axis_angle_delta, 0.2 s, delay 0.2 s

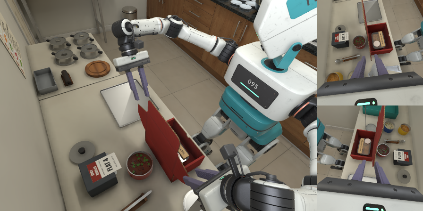R 560 -194 241, -2 55 -84, 100 3 0, 35. L 573 175 241, 1 -53 -85, -100 -2 1, 34. Base. Camera 787 275 778, -37 -55 -75, -87 50 6

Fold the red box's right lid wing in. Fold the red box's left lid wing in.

right position: 2.3 -0.1 0.0; rotation: -0.95 -0.24 -0.20 0.7
left position: 0.0 0.0 0.0; rotation: 0.25 -0.30 0.92 0.2
base: 0.0 0.0 0.0
